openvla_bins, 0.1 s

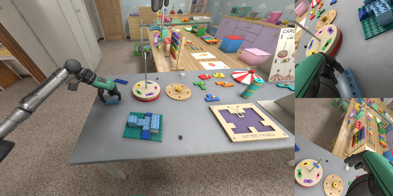R 21 -225 239, 2 71 70, 8 -70 71, 96, tips 15 -12 123, 21 106 124, 4 106 125, -13 107 122, -28 104 102. L -189 9 541, 3 71 70, -98 16 -13, 43, tips 15 -6 124, 15 -84 125, 6 -44 75, -10 -40 67, -21 -39 60. Base. Head 5 28. Camera 402, -2 -71 -70

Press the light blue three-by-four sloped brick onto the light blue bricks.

128 128 128 128 128 128 255 128 128 128 128 128 128 128 128 128 128 128 128 128 128 128 128 128 128 128 128 128 69 128 120 128 129 135 127 129 128 127 128 129 127 128 129 127 128 128 128 128 128
